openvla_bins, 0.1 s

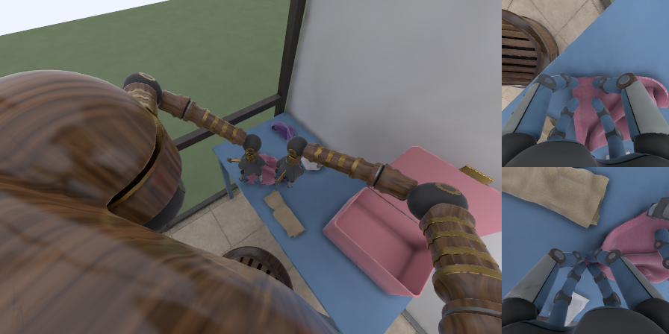R 182 69 940, 0 53 85, -12 -84 52, 12, tips 0 -13 179, 14 3 178, 1 19 175, -12 2 177. L 5 51 987, 0 53 85, -64 -66 41, 43, tips 0 31 179, 31 0 179, 0 -31 179, -32 0 179. Base. Head 35 58. Camera 1685, 0 -53 -85

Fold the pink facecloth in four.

128 128 128 128 128 128 0 128 128 128 128 128 128 128 128 128 128 128 128 128 129 130 128 128 128 56 128 128 128 128 128 128 128 128 128 128 128 128 128 128 128 128 128
